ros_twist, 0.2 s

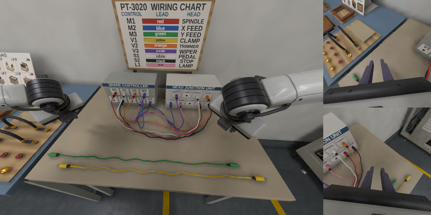R 419 -243 143, 38 -40 -84, -79 -60 -7, 26. L 447 434 114, 34 48 -81, 79 -61 -3, 26. Base. Head 3 44. Camera 152 4 488, 72 4 -69, 5 -100 0

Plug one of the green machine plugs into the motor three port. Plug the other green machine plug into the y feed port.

right_twist: {linear: {x: -0.152, y: -0.039, z: -0.039}, angular: {x: 0.04, y: 0.08, z: -0.75}}
right_gripper: {position: 0.026}
left_twist: {linear: {x: -0.136, y: 0.087, z: -0.048}, angular: {x: 0.06, y: -0.06, z: 0.72}}
left_gripper: {position: 0.026}
cmd_vel: {linear: {x: 0.000, y: 0.000}, angular: {z: 0.00}}
head: {pan: 0.00, tilt: 0.00}
